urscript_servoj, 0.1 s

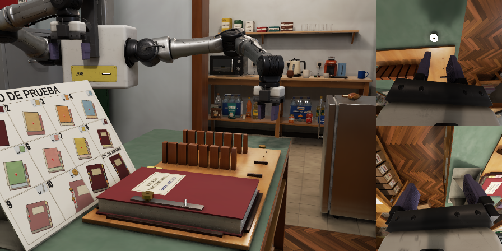R joints 103 -1 -81 74 -79 102 -104, 507 101 330, 0 0 -100, 0 100 0, 94. L joints 16 98 -36 77 103 -73 -44, 342 736 123, 0 0 -100, 43 90 0, 36. Torso joints 331. Base. Camera 1607 645 340, -97 -14 -20, -15 99 0
servoj([1.8025, -0.0114, -1.4140, 1.2835, -1.3875, 1.7815, -1.8089]) # right
rq_move(0) # right
servoj([0.2865, 1.7181, -0.6228, 1.3424, 1.7952, -1.2793, -0.7701]) # left
rq_move(158) # left
set_torso([0.331])
set_base([0.000, 0.000, 0.0000])

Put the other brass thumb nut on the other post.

servoj([1.8029, -0.0137, -1.4136, 1.2793, -1.3883, 1.7805, -1.8107]) # right
servoj([0.2861, 1.7134, -0.6142, 1.3363, 1.7884, -1.2883, -0.7714]) # left
set_base([-0.003, -0.011, 0.0283])
